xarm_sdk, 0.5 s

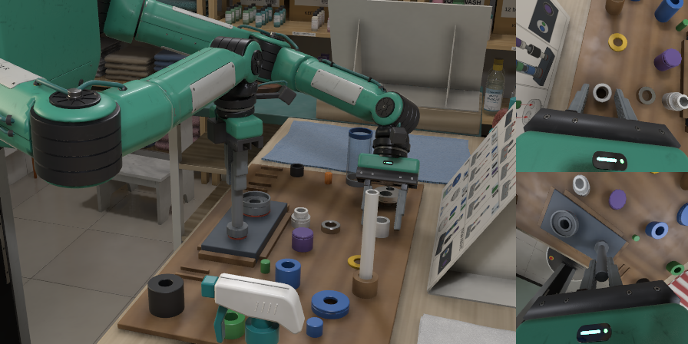R 510 -59 142, 1 0 -100, 70 -71 0, 19. L 747 68 37, 1 -57 -82, -100 -1 0, 48. Base. Camera 860 -1105 619, -26 88 -39, 96 29 1
right.set_servo_cartesian([509.6, -58.6, 141.8, 179.7, -0.6, 44.5])
right.set_gripper_position(146)
left.set_servo_cartesian([747.3, 68.3, 36.7, 179.9, -34.9, -89.2])
left.set_gripper_position(371)
base.move(0.0, 0.0, 0.0)

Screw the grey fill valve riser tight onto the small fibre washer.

right.set_servo_cartesian([509.9, -56.7, 141.8, 179.9, -1.0, -19.4])
right.set_gripper_position(0)
left.set_servo_cartesian([747.3, 68.6, 36.4, 179.9, -34.9, -89.3])
base.move(0.2, 0.0, 0.0)
